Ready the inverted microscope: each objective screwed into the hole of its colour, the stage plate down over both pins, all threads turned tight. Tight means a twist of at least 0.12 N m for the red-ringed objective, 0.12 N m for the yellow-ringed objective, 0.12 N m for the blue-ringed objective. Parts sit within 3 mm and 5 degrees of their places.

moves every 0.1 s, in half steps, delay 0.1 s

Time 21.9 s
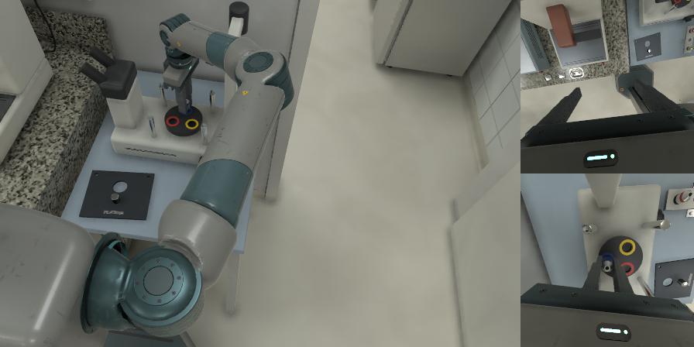C556 R465728460500600500469500405024e515637395 L342631392500600500599500486128e283571330

R499498498500648500500
R499498498500650500500
R499498498500650500500e490486501
R501498498500648500500
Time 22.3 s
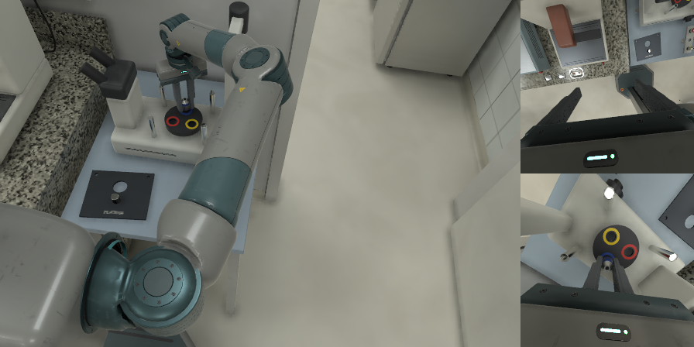C556 R465728460500600500405500469024e514634396 L342631392500600500599500486128e283570330

R501498498500648500500
R499498498500648500500
R499498498500650500500
R499498498500650500500e484482502
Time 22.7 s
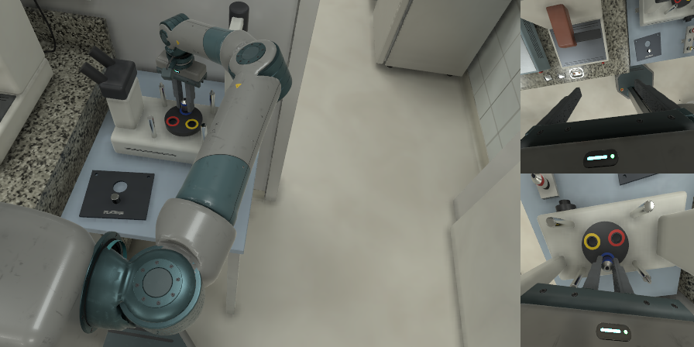C556 R465728460500600500413500549024e513632396 L342631392500600500599500486128e283570330

R499498498500648500500
R499498498500648500500
R499498498500648500500
R499498498500650500500
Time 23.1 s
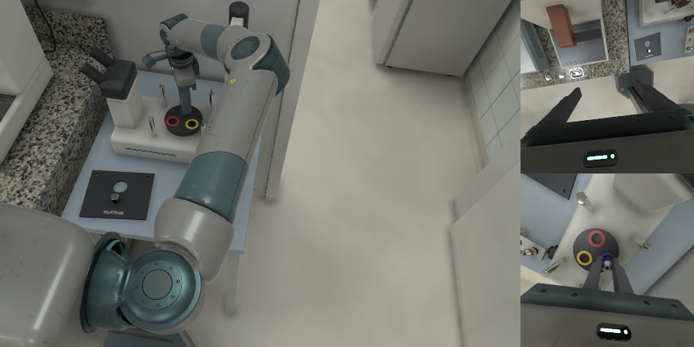C556 R465728460500600500478500598024e511628396 L342631392500600500599500486128e283570330

R499498498500634500510
R499498498500556500507
R501498498500466500500
R503498497500394500500
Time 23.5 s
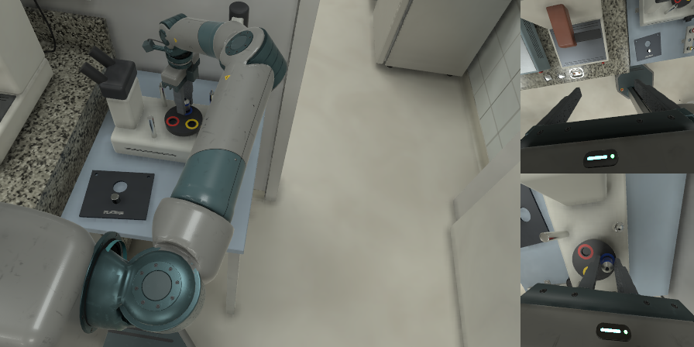C556 R464728460500600500537500593034e509625396 L342631392500600500599500486128e283570330

R503498497500364500500
R503498497500354500500e506522500
R501498498500352500500
R501498498500352500500
